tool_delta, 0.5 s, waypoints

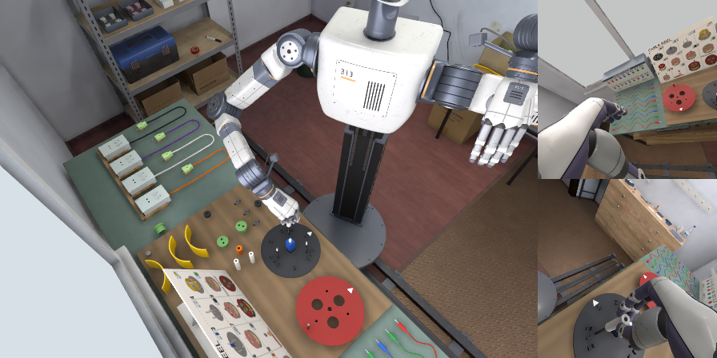R -5 1028 583, 4 100 1, 85 -3 -52, 6, tips 15 34 124, 25 54 125, 7 55 125, -10 43 56, -22 41 51. L 422 609 523, 0 100 0, 46 0 89, 96, tips 15 12 123, 21 -106 124, 4 -106 125, -13 -107 122, -28 -104 102. Base. Camera 1177, -5 81 58, 100 7 0

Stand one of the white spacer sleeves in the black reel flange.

R498498560500500500494t503516495i497491496m499493497r500500500l500500500 L500500500 B500500500
